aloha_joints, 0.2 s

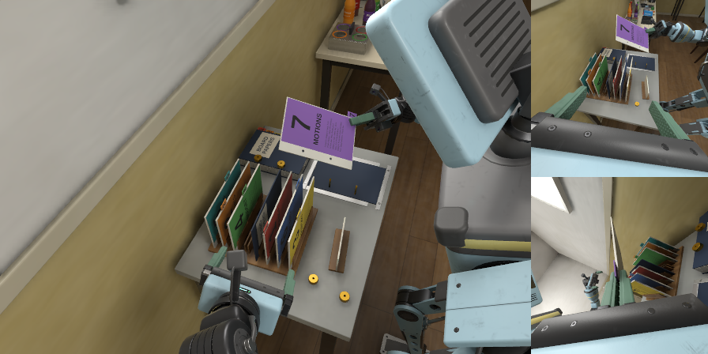R joints -10 37 26 130 -44 41 -28, 377 -296 218, 66 74 17, 52 -28 -81, 4. L joints 63 59 -10 115 -64 82 -46, 437 249 333, 16 -83 -54, -98 -6 -20, 110. Torso joints 435. Base. Camera 282 510 900, 28 -60 -75, -93 -36 -6
[1.101, 1.038, -0.175, 2.011, -1.117, 1.436, -0.808, 1.00, -0.179, 0.651, 0.452, 2.262, -0.767, 0.708, -0.487, 0.03, 0.435, 0.000, 0.000, 0.000]

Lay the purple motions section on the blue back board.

[1.100, 1.038, -0.175, 2.011, -1.118, 1.436, -0.808, 1.00, -0.395, 0.540, 0.506, 2.297, -0.736, 0.669, -0.472, 0.00, 0.435, 0.000, 0.000, 0.000]
